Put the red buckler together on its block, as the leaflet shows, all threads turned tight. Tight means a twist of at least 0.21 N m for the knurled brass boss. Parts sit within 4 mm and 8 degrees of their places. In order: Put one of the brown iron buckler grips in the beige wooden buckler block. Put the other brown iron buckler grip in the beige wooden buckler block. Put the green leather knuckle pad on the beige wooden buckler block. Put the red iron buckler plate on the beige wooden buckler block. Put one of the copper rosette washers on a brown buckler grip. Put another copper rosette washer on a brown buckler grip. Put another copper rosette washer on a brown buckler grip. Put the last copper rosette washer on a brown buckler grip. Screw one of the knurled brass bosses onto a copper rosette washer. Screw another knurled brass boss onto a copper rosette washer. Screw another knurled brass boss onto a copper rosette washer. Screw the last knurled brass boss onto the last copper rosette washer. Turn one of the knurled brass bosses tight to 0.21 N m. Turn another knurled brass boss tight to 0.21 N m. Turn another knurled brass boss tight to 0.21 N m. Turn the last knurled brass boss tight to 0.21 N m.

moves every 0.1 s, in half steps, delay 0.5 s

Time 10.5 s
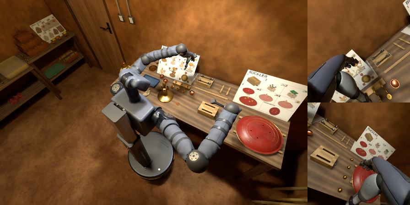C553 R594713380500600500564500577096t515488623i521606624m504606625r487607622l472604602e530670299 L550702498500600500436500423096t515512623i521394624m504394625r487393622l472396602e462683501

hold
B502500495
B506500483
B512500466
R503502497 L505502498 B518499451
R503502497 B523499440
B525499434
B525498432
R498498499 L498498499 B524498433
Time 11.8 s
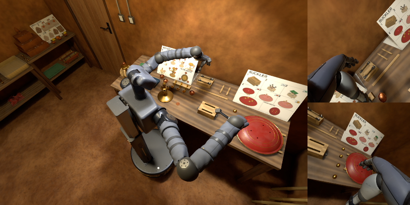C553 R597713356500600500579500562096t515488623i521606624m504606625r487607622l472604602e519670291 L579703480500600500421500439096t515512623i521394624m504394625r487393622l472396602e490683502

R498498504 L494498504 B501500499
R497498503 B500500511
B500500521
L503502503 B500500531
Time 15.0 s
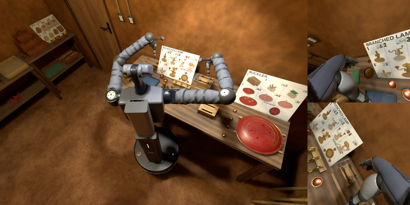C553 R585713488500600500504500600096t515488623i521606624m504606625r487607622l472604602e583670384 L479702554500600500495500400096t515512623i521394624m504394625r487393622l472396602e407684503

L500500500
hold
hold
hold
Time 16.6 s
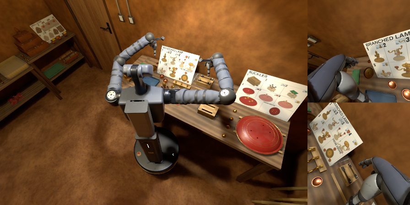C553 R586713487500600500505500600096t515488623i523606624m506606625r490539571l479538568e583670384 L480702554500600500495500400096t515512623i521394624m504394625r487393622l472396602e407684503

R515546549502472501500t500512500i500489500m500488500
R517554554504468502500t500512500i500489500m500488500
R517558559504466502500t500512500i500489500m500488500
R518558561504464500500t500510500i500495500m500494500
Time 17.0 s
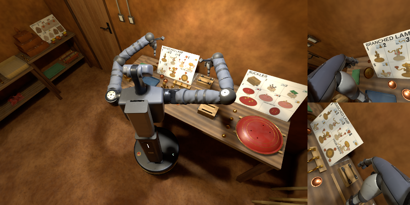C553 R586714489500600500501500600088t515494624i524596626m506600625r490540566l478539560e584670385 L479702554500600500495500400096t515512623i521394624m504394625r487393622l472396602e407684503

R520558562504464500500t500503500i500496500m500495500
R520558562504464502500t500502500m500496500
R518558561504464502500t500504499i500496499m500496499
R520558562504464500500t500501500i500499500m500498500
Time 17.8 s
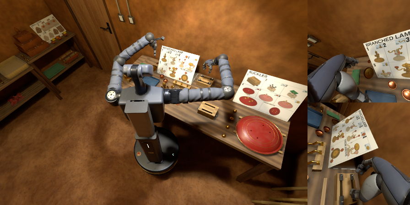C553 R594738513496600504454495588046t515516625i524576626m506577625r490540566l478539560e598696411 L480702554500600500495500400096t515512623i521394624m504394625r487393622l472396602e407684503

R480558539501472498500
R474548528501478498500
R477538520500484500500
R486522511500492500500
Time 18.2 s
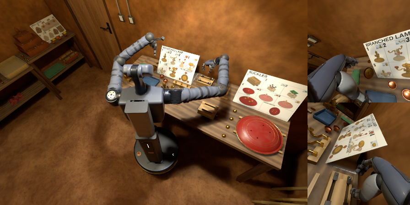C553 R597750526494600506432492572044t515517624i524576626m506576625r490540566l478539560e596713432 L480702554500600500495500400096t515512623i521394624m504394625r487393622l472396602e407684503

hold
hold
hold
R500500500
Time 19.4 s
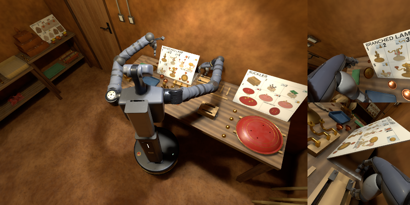C553 R592765535493600505417491556044t515517624i524576626m506576625r490540566l478539560e589723450 L480702554500600500495500400096t515512623i521394624m504394625r487393622l472396602e407684503

R500510500
R500510500
R500512500
R500512500
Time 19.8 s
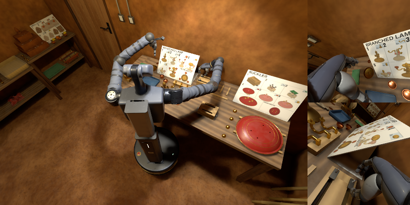C553 R592768535493600505417491556044t515517624i524576626m506576625r490540566l478539560e588724450 L480702554500600500495500400096t515512623i521394624m504394625r487393622l472396602e407684503

R500510500
R500510500
R500510500
R501510498
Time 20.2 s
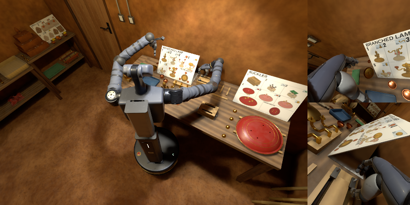C553 R593770535493600505417491556044t515517624i524576626m506576625r490540566l478539560e588725451 L480702554500600500495500400096t515512623i521394624m504394625r487393622l472396602e407684503

R501512498
R500512500
R500510500
R500508500
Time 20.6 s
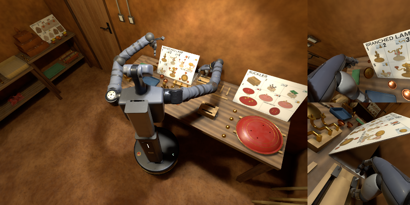C553 R593773535493600505417491556044t515517624i524576626m506576625r490540566l478539560e588726451 L480702554500600500495500400096t515512623i521394624m504394625r487393622l472396602e407684503

R498504499
hold
hold
Rt501501500i500498500m500498500
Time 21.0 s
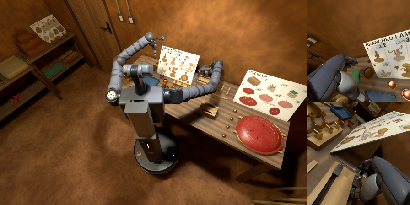C553 R593775535493600505417491556043t515517624i524576626m506576625r490540566l478539560e587727451 L480702554500600500495500400096t515512623i521394624m504394625r487393622l472396602e407684503

Rt501505500i500494500m500495500
hold
Ri500494500m500495500
Rt501505500i500499500m501500500
Rt501505500
Rt501505500m500501500
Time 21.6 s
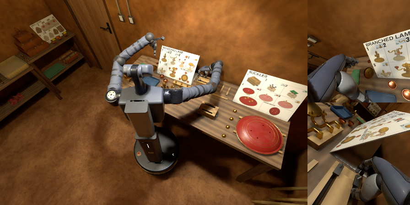C553 R593776535493600505417491556043t514517624i524575626m506576625r490540566l478539560e587727451 L480702554500600500495500400096t515512623i521394624m504394625r487393622l472396602e407684503

Rt501505500
Rt501502499i500497499m500499499
Rt502507499i499494499m500495499r500500499l501501499
Rr500500497l501501498
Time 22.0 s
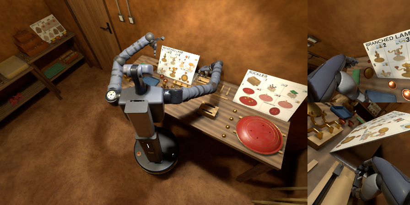C553 R593776535493600505417491556036t514520624i524571626m506572626r490540566l478539560e587727451 L480702554500600500495500400096t515512623i521394624m504394625r487393622l472396602e407684503

Rt502508498l501500497
Rt502510498i500495499m500496499r500500497l500500497
Rt502511498i500494499r500500497
Rt502512498m500495499l500501498
hold
R500500500499500497500t502514496i499492498m499493498r500501498l500501498
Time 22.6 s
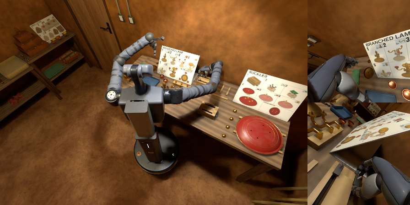C553 R593776535493600505417491556031t514524624i524569625m506571625r490540565l479539559e587727451 L480702554500600500495500400096t515512623i521394624m504394625r487393622l472396602e407684503

R499500502498500495500t502516496m499492498
R497496501496500494500t502517496i499491498r500501498l500501498
R499490502495500496500t502518495m500491497r500501498
R499486502t502516496m500492497r500501498l500501498
R500478500t502516496r500501498
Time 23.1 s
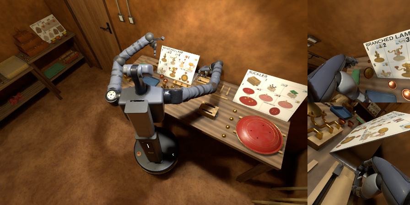C553 R593776535492600505417491556029t514525624i524569625m507570625r490540561l479540555e587727451 L480702554500600500495500400096t515512623i521394624m504394625r487393622l472396602e407684503

R498474499t502517495r500501498
R498472499t502515496i499492498m500495499l500500499
R500468500
R500462500e507480499
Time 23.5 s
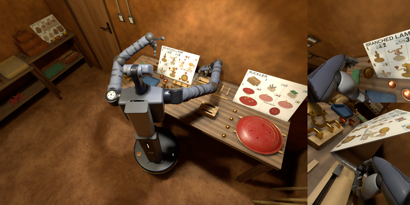C553 R593775535496600503417495556029t514525624i524568625m506570626r490541559l478541553e587727451 L480702554500600500495500400096t515512623i521394624m504394625r487393622l472396602e407684503

R498454499t502517496m500494498
R498444499t502519495i498490498m499493498
R500428500t502521494i498489497m499492497
R500412500499500497500
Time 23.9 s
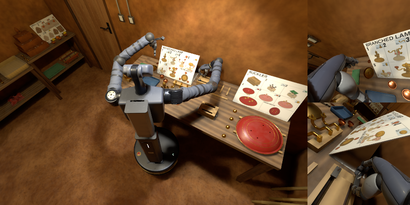C553 R592770535496600503417495556028t514525624i524568625m506568625r490542557l478542551e588725451 L480702554500600500495500400096t515512623i521394624m504394625r487393622l472396602e407684503

R498400499
R498392499
R490394493498500499500
R477400483
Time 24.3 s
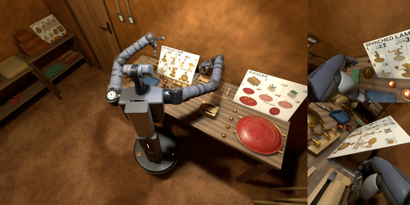C553 R592761535496600503417495556028t514525624i524568625m507569625r490543556l478542551e589721451 L480702554500600500495500400096t515512623i521394624m504394625r487393622l472396602e407684503

R454428466e517482468
R430464446499500497500e528498434
R416490433e530502419
R412498429e527494418
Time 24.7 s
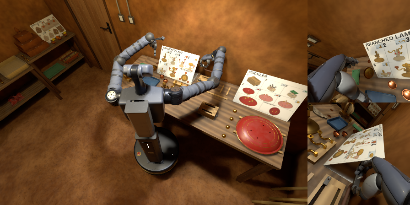C553 R593740535497600503417496556027t514525624i524568625m506568625r490543556l478542551e589714454 L480702554500600500495500400096t515512623i521394624m504394625r487393622l472396602e407684503

R411508430497500501500e522486420
R414520434
R425544443
R441572455498498499500
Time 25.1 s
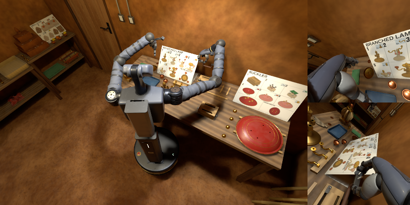C553 R583725529499600502417498556027t514525624i524568625m506568625r490543556l478542551e592710448 L480702554500600500495500400096t515512623i521394624m504394625r487393622l472396602e407684503

R456584467
R464582473
R472566479
R479550484
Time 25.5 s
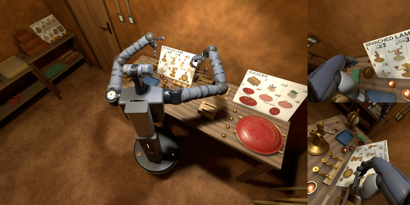C553 R565727514500600501417499556027t514525624i524568625m506568625r490543556l478542551e597708430 L480702554500600500495500400096t515512623i521394624m504394625r487393622l472396602e407683503

R487530490
hold
hold
R500498500
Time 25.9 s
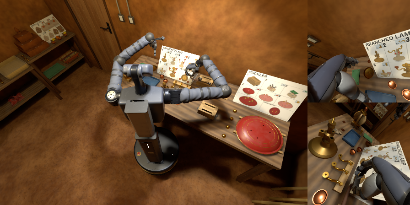C553 R554743506500600500417500555027t514525624i524568625m506568625r490543556l478542551e598703420 L480702554500600500495500400096t515512623i521394624m504394625r487393622l472396602e407683503

hold
R500492500 L498492499
R500478500e500482500 L500478500e500480500
R498460499e500464500 L500462500e500462500
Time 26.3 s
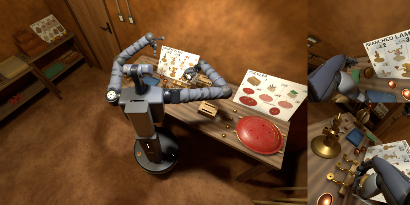C553 R551750503500600500417500555027t514525624i524568625m506568625r490543556l478542551e598702418 L480702554500600500495500400096t515512623i521394624m504394625r487393622l472396602e407683503

R498450499e500456500 L499450497e500454500
R499448497e500458500 L499450497e503454499
R500454500t501521494e500460500 L500454500e503456499
R500466500e500460500 L499466502e497464501
R500482500e500470500 L500482500e497476503
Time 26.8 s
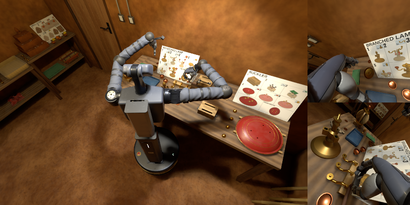C553 R551748503500600500417500555027t514525624i524568625m506568625r490543556l478542551e598701418 L480700554500600500495500400096t515512623i521394624m504394625r487393622l472396602e407682503

hold
hold
hold
L500498500
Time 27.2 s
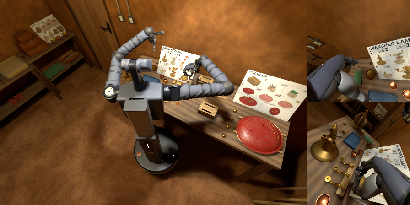C553 R551737503500600500417500555027t514525624i524568625m506568625r490543556l478542551e598691418 L480690554500600500495500400096t515512623i521394624m504394625r487393622l472396602e408672503

hold
B500500492
B500500477
B500500459
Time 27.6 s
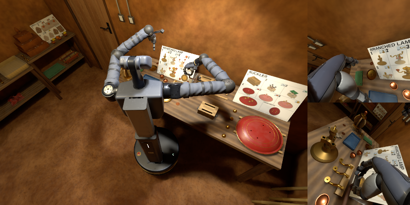C553 R551735503500600500417500555027t513525624i524568625m506568625r490543556l478542551e598688418 L480688554500600500495500400096t515512623i521394624m504394625r487393622l472396602e407669503

R503500497500502500500 L506500496 B500500445
R504500495 B500500438
L503498497 B500500440
B500500448
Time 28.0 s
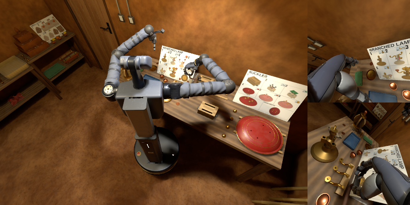C553 R552735502500600500417500556027t513525624i524568625m506569625r490543556l478542551e598688417 L482688554500600500494500400096t515512623i521394624m504394625r487393622l472396602e408669504

L495498502 B500500461
B500500479
R497498503 L495500502
L494500504
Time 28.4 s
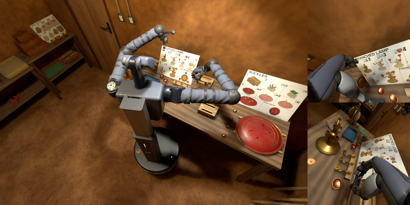C553 R568735485500600500428500570027t513525624i524568625m506569625r490543556l478542551e599687395 L507688548500600500477500403096t515512623i521394624m504394625r487393622l472396602e424669510

R498498504
hold
Rt503521494i498489497m501492498
L501500498
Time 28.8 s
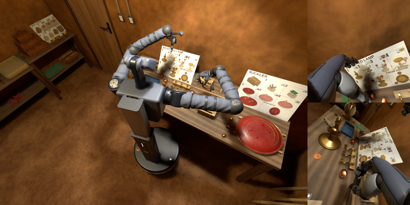C553 R576735474500600500436499576027t513525624i524568625m506569625r490543556l478542551e597687378 L521687542499600500468500405096t515512623i521394624m504394625r487393622l472396602e437669513

hold
hold
hold
R499502497
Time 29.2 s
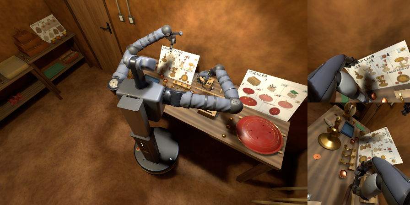C553 R575735474500600500435500576027t513525624i524568625m506569625r490543556l478542551e597688379 L520687543500600500468500405096t515512623i521394624m504394625r487393622l472396602e437669513

R503514484500496500500
R506528468502490501500
R510540454503486503500
R513552444503484503500
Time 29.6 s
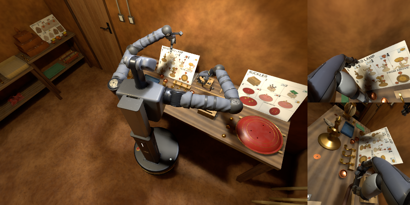C553 R575735475500600500435500576027t513525624i523568625m507569625r490543556l478542551e597688379 L520688543500600500468500405096t515512623i521394624m504394625r487393622l472396602e437669513

R514558436503482503500t504521494m499492497
R515560434503480503500
R512556440501482503500
R510548450502484501500
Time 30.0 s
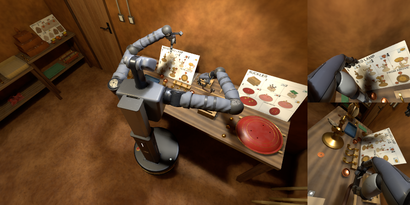C553 R576740470499600501432499573027t513525624i523568625m507569625r490543556l478542551e596685376 L520688543500600500468500405096t515512623i521394624m504394625r487393622l472396602e437669513

R508538459502486501500
R507528470502490501500
R503516484
R501504494
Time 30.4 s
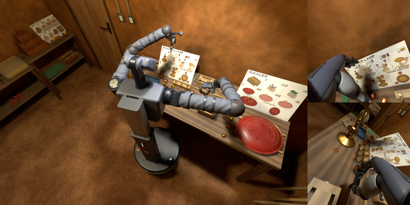C553 R579752457496600503423495563028t514525624i523568625m507568625r490543556l478542551e593679370 L520688543500600500468500405096t515512623i521394624m504394625r487393622l472396602e437669513

hold
hold
hold
hold
